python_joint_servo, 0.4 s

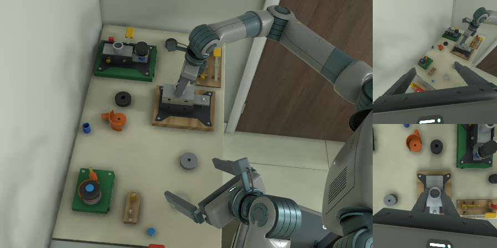R joints 80 40 -68 102 -105 98 51, 665 -225 893, 21 2 -98, 11 -99 0, 39. L joints 99 61 -45 132 -81 90 42, 493 236 1193, 62 -39 -68, -54 -84 0, 128. Torso joints 593. Base. Camera 451 649 2049, 11 -54 -84, -94 -32 8
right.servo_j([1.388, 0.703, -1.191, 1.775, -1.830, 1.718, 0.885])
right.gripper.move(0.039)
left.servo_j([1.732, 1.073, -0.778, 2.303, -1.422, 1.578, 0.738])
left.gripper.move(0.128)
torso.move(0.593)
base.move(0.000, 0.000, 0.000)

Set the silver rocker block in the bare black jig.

right.servo_j([1.376, 0.703, -1.195, 1.776, -1.841, 1.709, 0.886])
right.gripper.move(0.000)
